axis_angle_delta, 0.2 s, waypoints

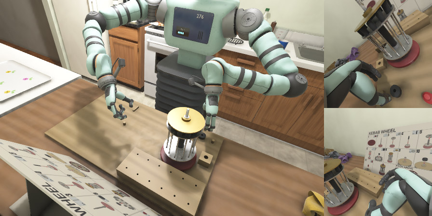R 555 -4 150, -26 74 -62, 96 24 -11, 26, tips 13 13 91, 14 66 92, 5 37 62. L 393 229 91, 0 0 -100, -87 -50 1, 41, tips 13 -12 104, 18 -66 105, 4 -67 105. Base. Camera 914 287 541, -71 -34 -62, -48 87 7

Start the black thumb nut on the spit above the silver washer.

right position: 0.0 0.0 0.0; rotation: 0.63 0.77 0.10 0.1; gripper: 2.5; thumb: 0.0 -0.1 0.0; index: 0.0 0.0 0.0; middle: 0.0 0.0 -0.1
left position: 0.0 0.0 -1.5; rotation: -0.10 -0.93 -0.37 0.1; thumb: 0.0 0.0 0.0; index: 0.0 0.0 0.0; middle: 0.0 0.0 0.0
base: 0.0 0.0 0.0
